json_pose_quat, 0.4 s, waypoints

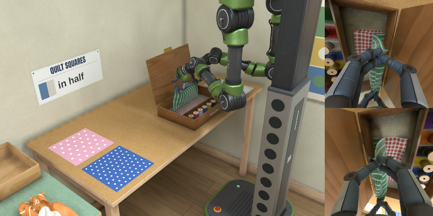R 489 -90 157, 29 0 -96, -96 0 -29, 0, tips 0 -8 144, 12 4 145, -12 6 145. L 494 82 157, 29 0 -96, 96 0 29, 0, tips 0 8 140, 12 -1 144, -12 5 141. Base. Camera -562 1432 965, 58 -66 -48, -76 -65 -4
{"right": {"position": [0.489, -0.090, 0.157], "rotation": [0.104, -0.701, 0.698, -0.102], "gripper": 0.000, "thumb": [0.000, -0.008, 0.144], "index": [0.012, 0.004, 0.145], "middle": [-0.012, 0.006, 0.145]}, "left": {"position": [0.494, 0.082, 0.157], "rotation": [0.104, 0.701, 0.698, 0.103], "gripper": 0.000, "thumb": [0.000, 0.008, 0.140], "index": [0.012, -0.001, 0.144], "middle": [-0.012, 0.005, 0.141]}, "base": [0.000, 0.000, 0.000]}

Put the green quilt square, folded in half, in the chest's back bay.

{"right": {"position": [0.423, -0.092, 0.083], "rotation": [0.056, -0.705, 0.704, -0.056], "thumb": [0.000, 0.018, 0.127], "index": [0.012, -0.019, 0.133], "middle": [-0.012, -0.013, 0.135]}, "left": {"position": [0.428, 0.084, 0.084], "rotation": [0.054, 0.704, 0.706, 0.058], "thumb": [0.000, -0.010, 0.130], "index": [0.012, 0.017, 0.133], "middle": [-0.012, 0.016, 0.135]}}
